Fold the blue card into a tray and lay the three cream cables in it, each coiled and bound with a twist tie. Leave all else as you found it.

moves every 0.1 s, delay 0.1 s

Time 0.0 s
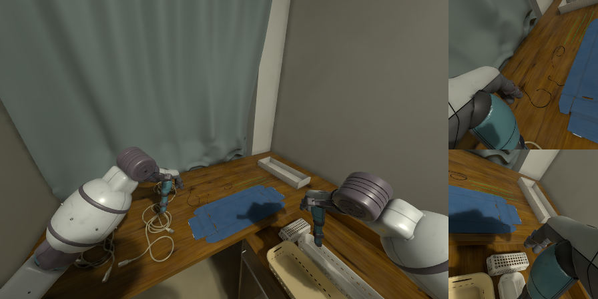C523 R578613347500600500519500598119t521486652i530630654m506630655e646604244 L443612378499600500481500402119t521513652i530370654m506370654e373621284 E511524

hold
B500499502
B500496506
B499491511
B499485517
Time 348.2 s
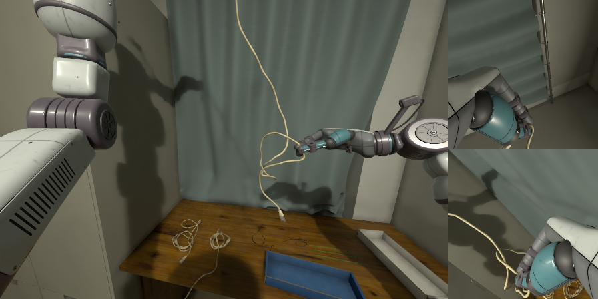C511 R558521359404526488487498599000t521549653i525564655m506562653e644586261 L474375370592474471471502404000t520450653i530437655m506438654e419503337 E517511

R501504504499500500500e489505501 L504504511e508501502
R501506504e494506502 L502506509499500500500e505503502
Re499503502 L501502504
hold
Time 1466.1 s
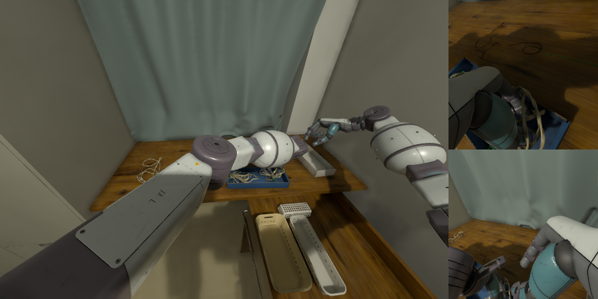C535 R609599410434572478461492592016t521533653i523584655m509554593e639584290 L570654407526597500584478451013t521459653i530425655m506425654e490564328 E500535

L495490501e491503503
L496491501e491502503
L496490501e492500503
L496489501e491499503
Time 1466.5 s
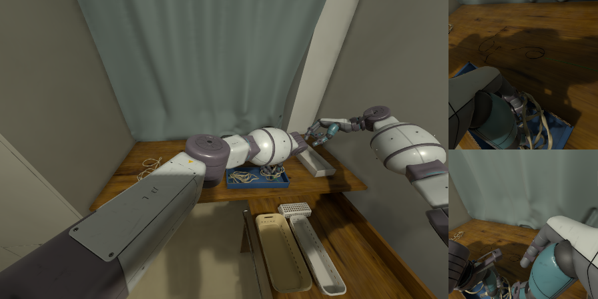C535 R609599410434572478461492592016t521533653i523584655m509554593e639584290 L569650407526597501584478451013t521459653i530425655m506425654e487564329 E500535

L496487500e491499503
L495487500e491502503
L496485500e491503502
L495485501e490500503
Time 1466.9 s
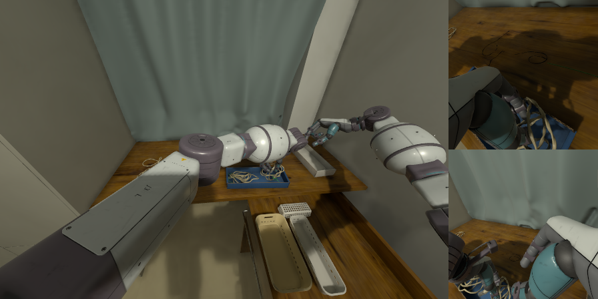C535 R609599410434572478461492592016t521533653i523584655m509554593e639584290 L567645407526597501584478451013t521459653i530425655m506425654e483564330 E500535

L495484500e491495504
L495483500e491491504
L495480501
L494481500
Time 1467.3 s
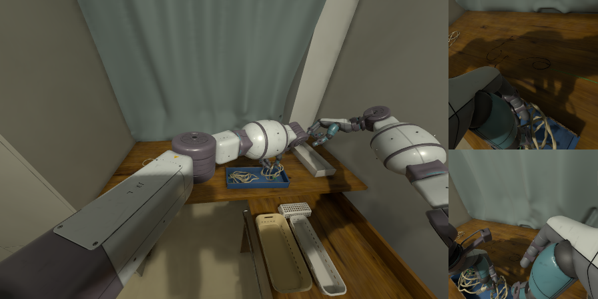C535 R609599410434572478461492592016t521533653i523584655m509554593e639584290 L565638408526597501584478451014t521459653i530425655m506425654e479563332 E500535

L494483500
L497489500
hold
hold
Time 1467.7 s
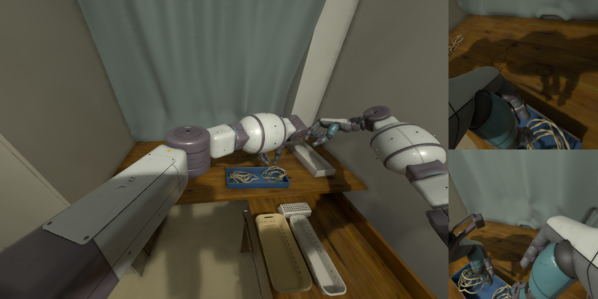C535 R609599410434572478461492592016t521533653i523584655m509554593e639584290 L563631408526597501584478451013t521459653i530425655m506425654e476559333 E500535

hold
hold
L500501500t500498500
L503505500500500499500t500495500i500504500m500503500
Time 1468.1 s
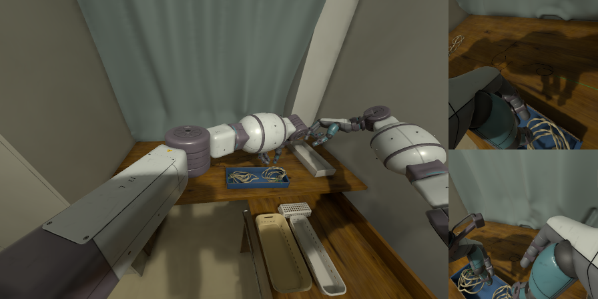C535 R609599410434572478461492592016t521533653i523584655m509554593e639584290 L563631408526597500584478451013t521459653i530425655m506425654e476559333 E500535

L506510500500500498500t500494500i500505500m500505500
L508513501t500494500i500505500
L508514501500500498500t500495500i500505500m500505500
L508514500500500498500t500495500i500505500m500505500
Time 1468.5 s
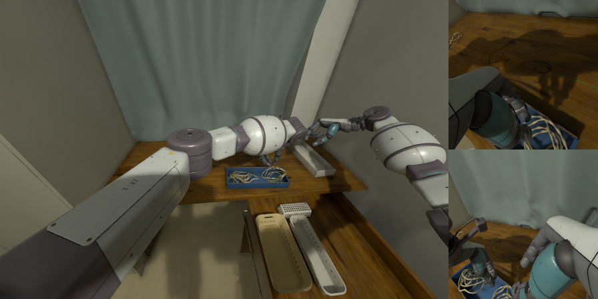C535 R609599410434572478461492592016t521533653i523584655m509554593e639584290 L565634408527596500584476451005t521454654i530429655m506429654e477562332 E500535

L507514500i500505500m500505500
L506514500500500499500t500497499i500503499m500501500
L505515501500500498500t501493498i500505498m500502499
L505516501t501491497i500506498m500502499e505505497
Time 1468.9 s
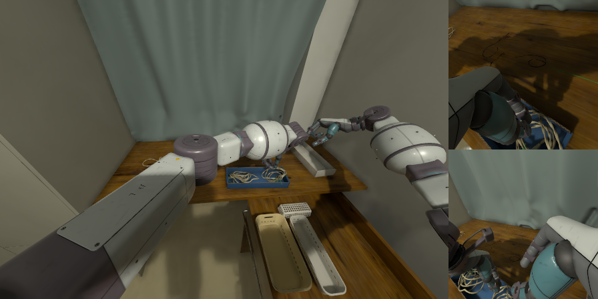C535 R609598410434572478461492592016t521533653i523584655m509554593e639584290 L568640408529596500583474451000t521450654i530434655m506434654e481565331 E500535

L504516500t501495499i500503499m500501500
L503516500
L502518500
L501519500t500497499
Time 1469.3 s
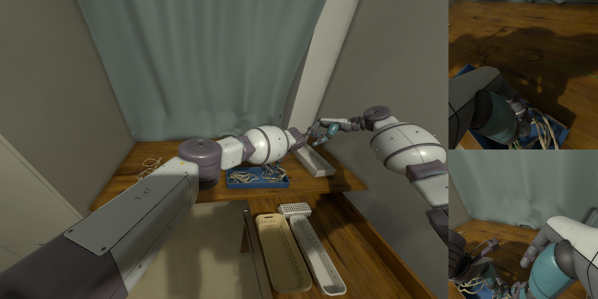C535 R609599410434572478461492592016t521533653i523584655m509554593e639584290 L570646408531595500583473451000t521448653i530434655m506435654e483568329 E500535

L500519500
L501518500i500503499
L500518500
L497511499e497512498
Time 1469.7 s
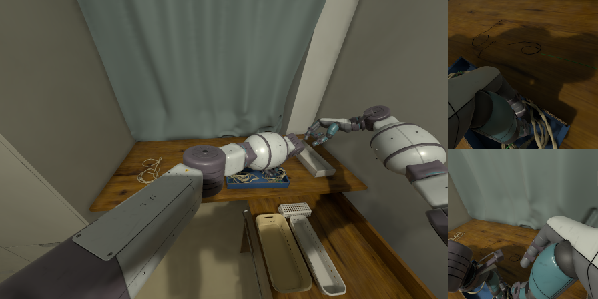C535 R609599410434572478461492592016t521533653i523584655m509554593e639584290 L570655408531595500583473451000t521448653i530434655m506435654e486573327 E500535

L493504499t501493498i499506498m500501499e490510501
L492502499t501490497i499507498m500502499
L492501500
L492502500m500501500
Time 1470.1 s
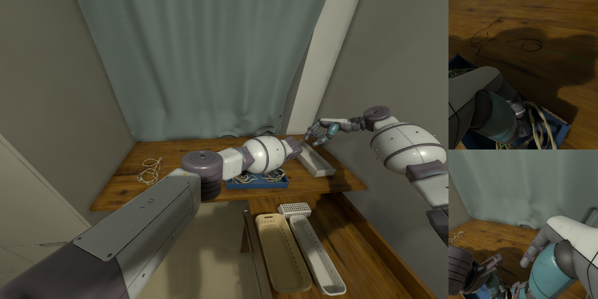C535 R609599410434572478461492592016t521533653i523584655m509554593e639584290 L568657408531595500583473451000t521448653i530435654m506437653e484576328 E500535

L492502499
L492501499
L493500499t502490497
L496497500
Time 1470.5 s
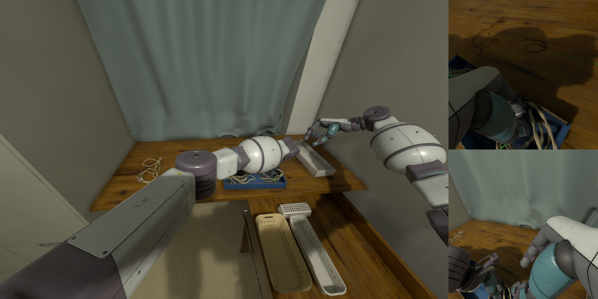C535 R609599410434572478461492592016t521533653i523584655m509554593e639584290 L565657407531595500583473451000t520448653i530436655m506437653e479577329 E500535

L500493500
L503489500
L503487500
L502485500
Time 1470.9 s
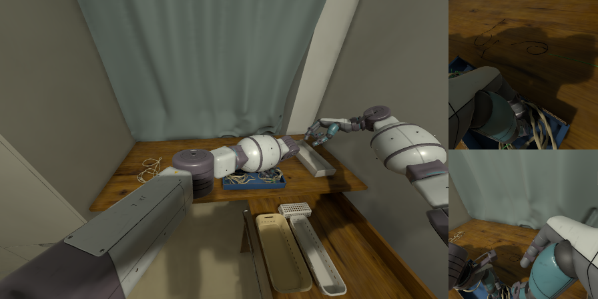C535 R609598410434572478461492592016t521533653i523584655m509554593e639584290 L565655407531595500583473451000t520448653i530435655m506437654e478576329 E500535

L500483500
L499479500
L498477500e493486505
L497477500e492485505
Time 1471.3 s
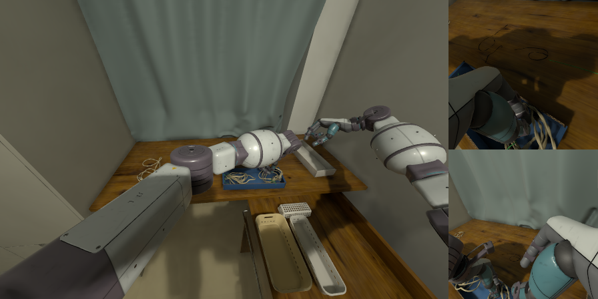C535 R609598410434572478461492592016t521533653i523584655m509554593e639584290 L565648407531595500583473451000t521448653i530435655m506437654e477572330 E500535

L496477500500500500500
L497477500
L498477500
L498478500t501495498i500504498m500499500
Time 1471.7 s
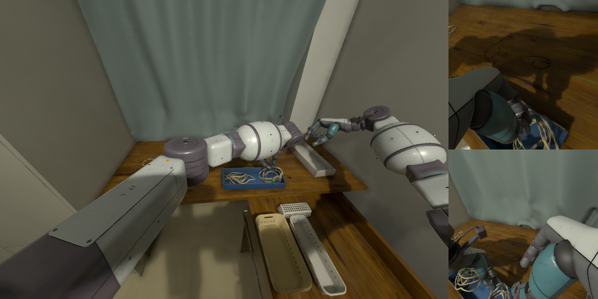C535 R609598410434572478461492592016t521533653i523584655m509554593e639584290 L564638407531595501583473451000t520448653i530435655m506437654e473567332 E500535

L498478500t501499499i500501499e495482504
L498486500e497484503
Lt501498499i500502499
Lt501497499
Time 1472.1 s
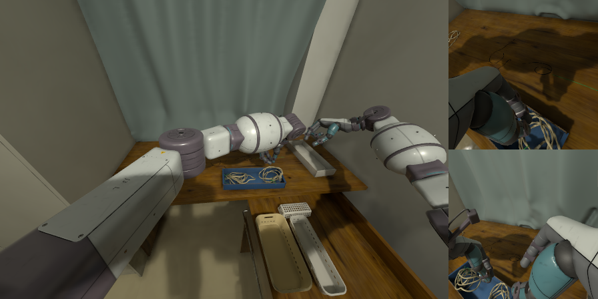C535 R609598410434572478461491592016t521533653i523584655m509554593e639584290 L563629407531595501583473451000t521449653i530434655m506436654e471561334 E500535

hold
L498497500
L485485498502498504500
L471472496505495508500
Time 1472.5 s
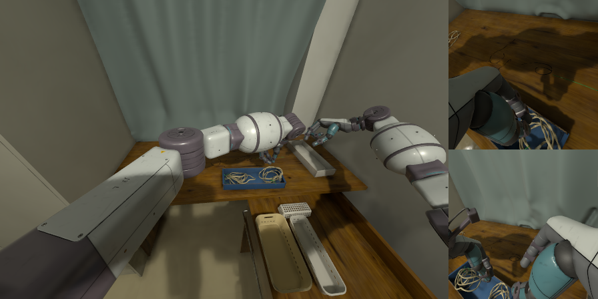C535 R609599410434572478461492592016t521533653i523584655m509554593e639584290 L563629407531595500583473451000t521448653i531434654m506436654e471561334 E500535

L464465494506495510500
L461466494505495510500e476476506
L459470495503495509500e474477505
L456473496502494508500i500502500e472480504
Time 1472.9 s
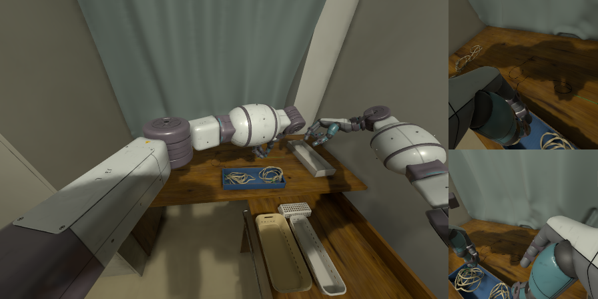C535 R609598410434572478461491592016t521533653i523584655m509554593e639584291 L549617406519598510589487455000t521448653i531434654m506436654e462553337 E500535

L452479496501494507500t500503500i500497501m500495501e468476503
L447484496500495506500t500514500i500487501m500486501e464473502
L442489497498495505500t500521500i501482500m500481501e459473499
L438493497497494504500i500483500m500484500e456474497
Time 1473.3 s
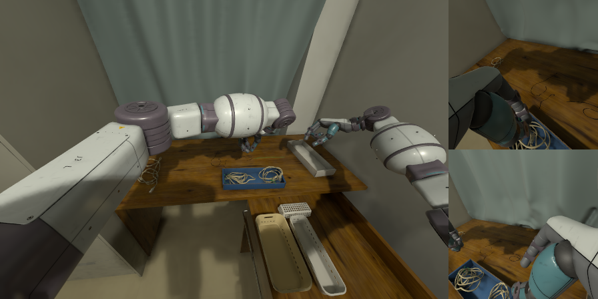C535 R609599410434572478461492592016t521533653i523584655m509554593e639584290 L531608404509599514592497462000t521450653i531433655m506433654e447543338 E500535

L435497498496494503500e452480495
L434500498495495502500i499496500e453474492
L433500498495495501500t501501500i499500499e456465489
L434498497495494501500e457471487
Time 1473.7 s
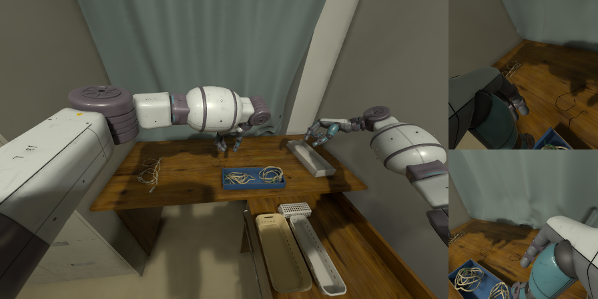C535 R609599410434572478461492592016t521533653i523584655m509554593e639585290 L506606403504599511595500469034t521469653i531415655m506415654e428533336 E500535

L435503496495494501500e457490488
L438505497496494501500e458499488
L441507497497495502500e460501487
L445510496497495502500e464504487
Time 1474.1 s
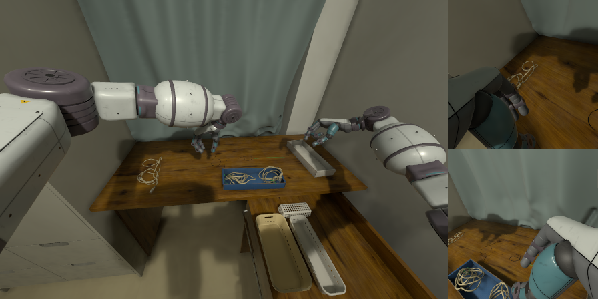C535 R609599410434572478461492592016t521533653i523584655m509554593e639585291 L478607402502600505597499476034t521470653i530415654m506415654e409526331 E500535

L448513496497495501500e466506487
L450515496498495501500e468506486
L453519495498495501500e471509487
L456520495499495500500e473509487
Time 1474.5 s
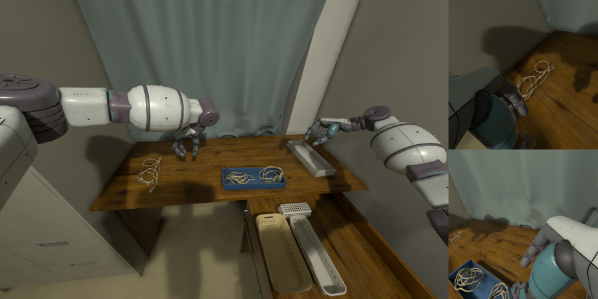C535 R609599410434572478461492592016t521533653i523584655m509554593e639584290 L452612399500600501599500484034t521470653i530415654m506415654e394528325 E500535

L458525494499496500500e474511487
L460526494500496501500e477512488
L462526494500495501500e479512488
L462526494500495500500e480511488
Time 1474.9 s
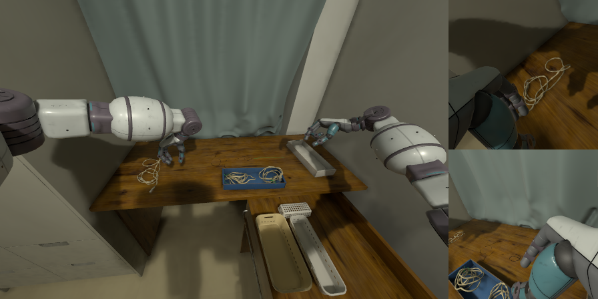C535 R609599410434572478461492592016t521533653i523584655m509554593e639584290 L435622397500600500600500491034t521470653i530415654m506415654e384533319 E500535

L461527494500495500500
L461527494500496500500
L462527494500496500500
L462528494501496500500
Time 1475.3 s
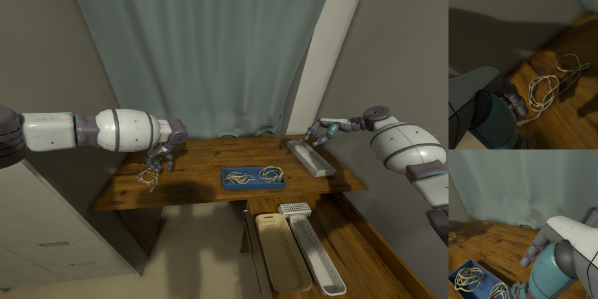C535 R609599410434572478461492592016t521533653i523584655m509554593e639584290 L418633394500600499600500498034t521470653i530415654m506415654e375538314 E500535

L462527494501495500500
L464526493500496500500
L478516496500497500500
hold
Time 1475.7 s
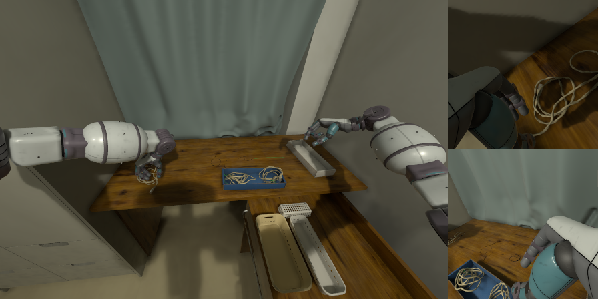C535 R609599410434572478461492592016t521533653i523584655m509554593e639584290 L405643392501600500600499503034t521470653i530415654m506415654e368545309 E500535

L501499501
hold
hold
hold
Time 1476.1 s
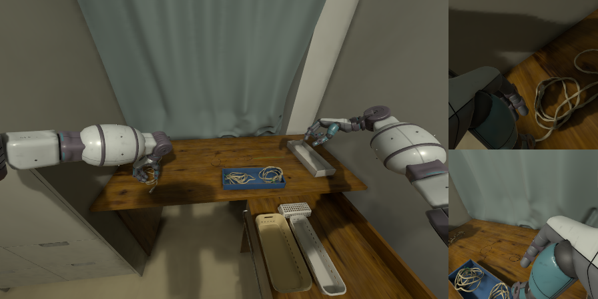C535 R609599410434572478461492592016t521533653i523584655m509554593e639584290 L401646391500600500600500505034t521470653i530415654m506415654e367546308 E500535

L503509500500505502500t500497500i500502500m500503500
L506517500500510503500t500496500i500504500m500505500
L507522500500510502500
L505518501500507502500t500497500i500504500m500504500
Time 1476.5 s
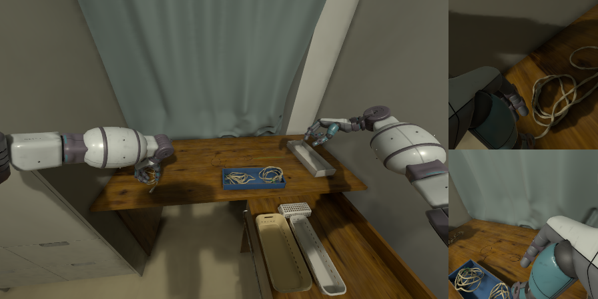C535 R609598410434572478461491592016t521533653i523584655m509554593e639584291 L402648391499600500600501500032t521468653i530416654m506416654e368547309 E500535

L503516501500504501500t500497500m500502500
L501515500t500499500i500501500m500501500
L500515499501501500500t500501500e503504502
L500513500i500499500
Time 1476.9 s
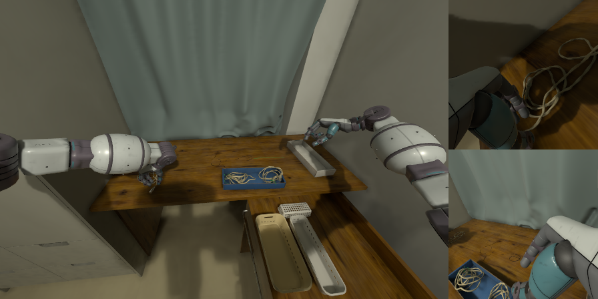C535 R609599410434572478461492592016t521533653i523584655m509554593e639584290 L403656392497600500600503491023t522465653i530420654m506421654e369551310 E500535

L501508500t500498500i500501500m500501500
Lt500493499i500503500m500502499
Lt500491498i500505499m500503499
hold
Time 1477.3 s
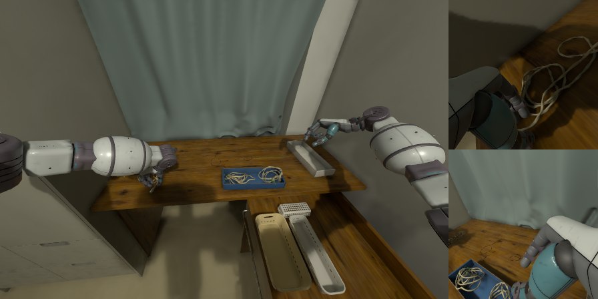C535 R609599410434572478461491592016t521533653i523584655m509554593e638585291 L403659392496600501599504491022t522464653i530420654m506421654e370551311 E500535

Li500505499m500502500
L502505500t500506502i500496501m500498501
L502503500t500504502i500498501m500499501
Lt500506502m500497501
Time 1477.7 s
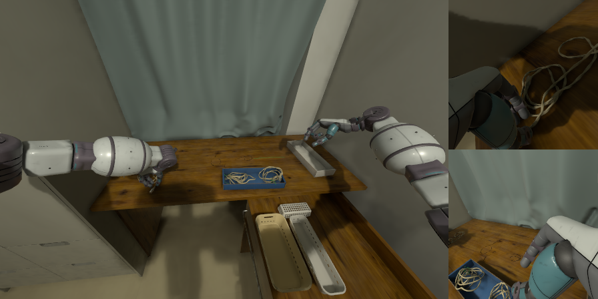C535 R609599410434572478461492592016t521533653i523584655m509554593e639585291 L403659392495600502599505491014t522457651i529422654m506424654e370551311 E500535

hold
Li501501501
hold
Lt500499500i501500501m500502500
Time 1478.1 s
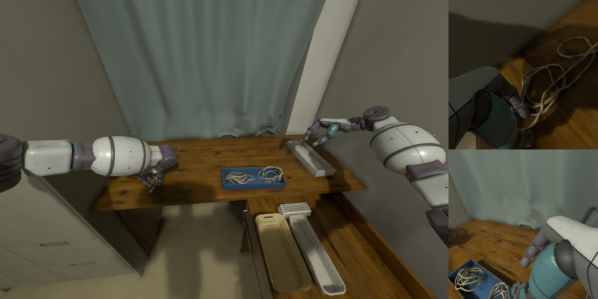C535 R609599410434572478461491592016t521533653i523584655m509554593e639585291 L403658392496600501599504491021t522462653i529420654m506421655e370551311 E500535

L501504501499500499500t500495500i500503500m500505500
Li500505500m500505500
Lt500496500i500506500m500505500
Lt500496500i500501500m500505500
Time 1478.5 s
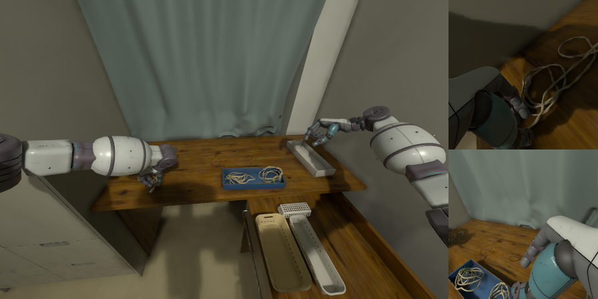C535 R609599410434572478461491592016t521533653i523584655m509554593e639585291 L403658392496600501600505491016t522459653i530422655m506425655e370551311 E500535

Lt500496500i500500499m500505500
Lt500496500m500506500
Lt499496500m500506500
Lt499496500m500506500
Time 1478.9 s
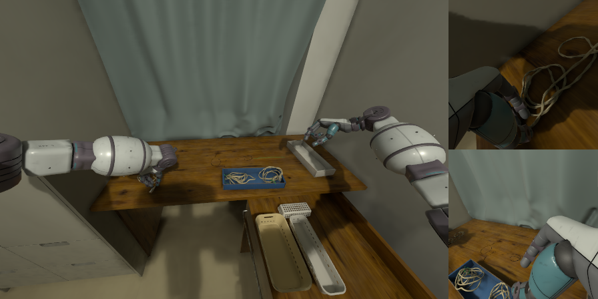C535 R609599410434572478461491592016t521533653i523584655m509554593e639585291 L403658392496600501600505491008t522455653i530421655m506431655e370551311 E500535

Lt500496500i501500500m500506499
Lt500495500m500501499
Lt500495500
Lt500494500
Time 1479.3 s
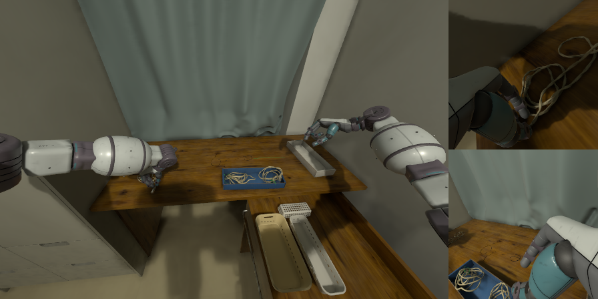C535 R609599410434572478461491592016t521533653i523584655m509554593e639585291 L403658392496600501600504491003t522452654i530421654m506436655e370551311 E500535

Lt500497499i500501500m500501500
Lt500493497i500504499m500503499
L500504501
hold
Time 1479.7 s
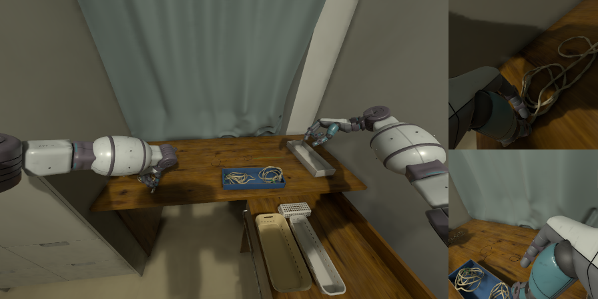C535 R609599410434572478461491592016t521533653i523584655m509554593e639584291 L403658392496600501600504491001t521449654i530421655m506435655e370551311 E500535

Li500504499
hold
hold
hold
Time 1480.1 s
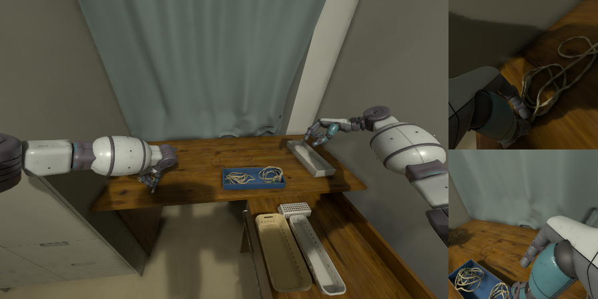C535 R609599410434572478461491592016t521533653i523584655m509554593e639584291 L403658392496600501600504491000t522445652i530422654m506436654e370551311 E500535

hold
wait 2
L502503499
L506503489499498499500
L511503479499495499500
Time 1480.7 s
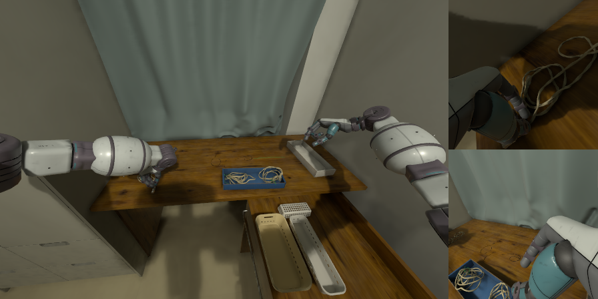C535 R609599410434572478461491592016t521533653i523584655m509554593e639584291 L403658392496600501600504491000t522445652i530422654m506436654e370551310 E500535

L514503472499493499500
L513503470499493499500e496501497
L512503470499495500500e496500497
L512503470499496500500e496501496
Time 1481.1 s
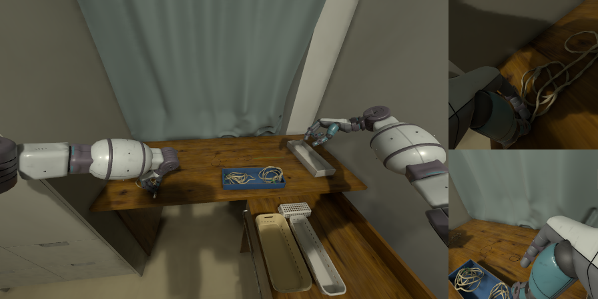C535 R609599410434572478461491592016t521533653i523584655m509554593e639584291 L408658382496600501600504499000t522445652i530424654m506436654e368551309 E500535

L513503470499496499500e496502496
L512503472499497499500
L507503482
hold
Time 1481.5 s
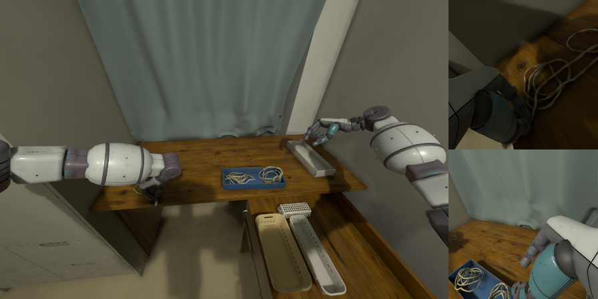C535 R609599410434572478461492592016t521533653i523584655m509554593e639584291 L413658370496600501600503504000t522444652i530425653m506436654e366552307 E500535

L500502498
hold
L500501499
L502496498
